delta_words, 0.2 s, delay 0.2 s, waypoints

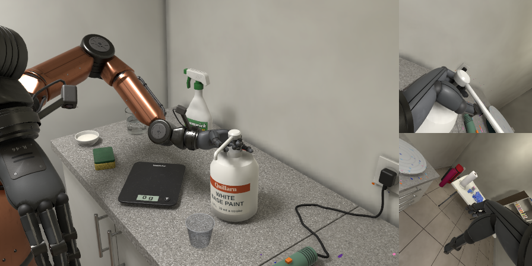R -158 311 350, 0 100 0, 60 0 -80, 81, tips 13 -10 103, 18 89 104, 3 90 105, -11 90 102. L 102 485 893, 56 -7 -82, -82 -9 -56, 26, tips 11 2 104, 17 -39 98, 5 -34 92, -10 -81 102. Camera 1575, 1 45 89, 100 -1 0

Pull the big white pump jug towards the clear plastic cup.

R left 2 tipaway 0 L left 5 up 3 near 2 tipaway 1 open 1t502501500i500501500m500499500r500500500
